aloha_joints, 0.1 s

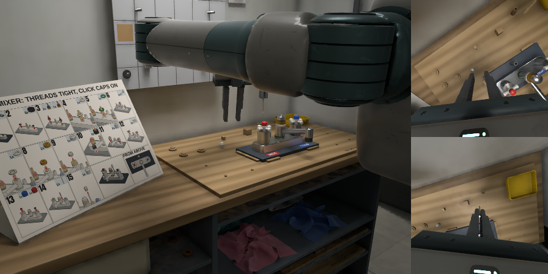R joints 97 26 -93 60 -86 92 -125, 772 -241 164, 1 -1 -100, -36 -93 0, 5. L joints 92 14 -90 87 -96 82 -129, 678 -23 126, 18 -9 -98, -38 -92 1, 31. Torso joints 648. Base. Camera -225 639 398, 81 -50 -29, -53 -85 0
[1.611, 0.245, -1.579, 1.511, -1.684, 1.434, -2.260, 0.24, 1.689, 0.455, -1.630, 1.051, -1.493, 1.609, -2.181, 0.04, 0.648, 0.000, 0.000, 0.000]

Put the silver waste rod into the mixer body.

[1.590, 0.175, -1.590, 1.197, -1.598, 1.525, -2.198, 0.24, 1.706, 0.525, -1.613, 1.334, -1.472, 1.618, -2.158, 0.00, 0.648, 0.000, 0.000, 0.000]
